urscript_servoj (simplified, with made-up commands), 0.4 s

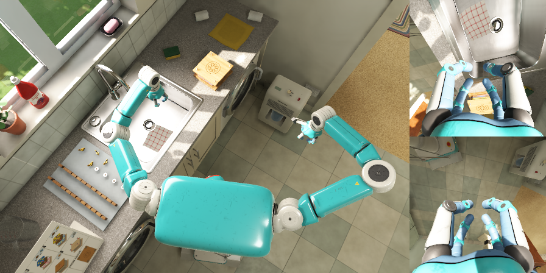R joints 116 84 -119 109 112 -72 96, 418 -378 232, 0 0 -100, 51 -86 0, 26, tips 0 -20 123, 20 0 123, 0 20 123, -20 0 123. L joints 63 52 -34 81 -106 113 128, 527 342 225, 1 0 -100, -8 100 0, 31, tips 0 23 123, 22 0 123, 0 -22 123, -22 0 123. Torso joints 557. Base. Camera -91 -3 1438, 35 7 -93, 13 -99 -3
right: servoj([2.0286, 1.4608, -2.0689, 1.9031, 1.9551, -1.2499, 1.6773])
right: rq_move(202)
right: set_thumb([0.000, -0.020, 0.123])
right: set_index([0.020, 0.000, 0.123])
right: set_middle([0.000, 0.020, 0.123])
right: set_ring([-0.020, 0.000, 0.123])
left: servoj([1.1069, 0.9080, -0.5923, 1.4147, -1.8557, 1.9745, 2.2328])
left: rq_move(192)
left: set_thumb([0.000, 0.023, 0.123])
left: set_index([0.022, 0.000, 0.123])
left: set_middle([0.000, -0.022, 0.123])
left: set_ring([-0.022, 0.000, 0.123])
set_torso([0.557])
set_base([0.000, 0.000, 0.0000])

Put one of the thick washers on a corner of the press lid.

right: servoj([2.0241, 1.4571, -2.0689, 1.8956, 1.9565, -1.2478, 1.6727])
right: rq_move(201)
left: servoj([1.1111, 0.9033, -0.5962, 1.4054, -1.8585, 1.9734, 2.2286])
left: rq_move(193)
left: set_index([0.023, 0.000, 0.123])
left: set_middle([0.000, -0.023, 0.123])
left: set_ring([-0.021, 0.000, 0.123])
set_base([-0.011, -0.006, 0.1324])
